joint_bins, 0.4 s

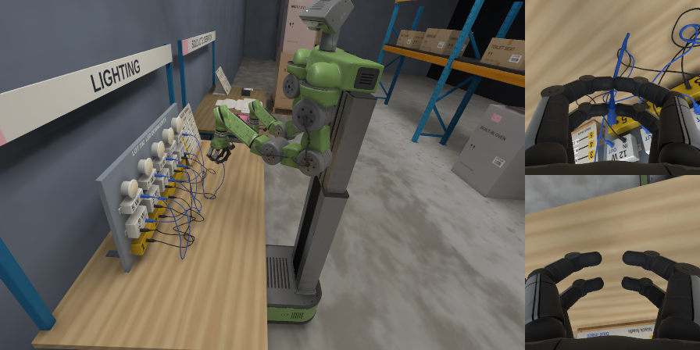R joints 56 -33 72 66 132 131 -4, 272 -485 918, 0 0 -100, 18 98 0, 22, tips 18 -19 131, 18 19 131, -18 19 131, -18 -20 131. L joints -38 -15 83 41 47 -130 -46, 439 -79 1002, 8 -6 -100, 64 76 0, 0, tips 19 7 130, 18 -5 130, -18 -11 129, -18 11 129. Torso joints 795. Base. Camera 289 1011 1636, -6 -84 -54, -100 1 10

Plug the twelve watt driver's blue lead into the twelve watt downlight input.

128 128 128 128 128 128 128 45 128 128 128 128 128 128 128 128 128 128 128 128 124 188 118 79 113 131 216 0 128 128 128 128 128 128 128 128 128 128 128 128 128 128 128 128
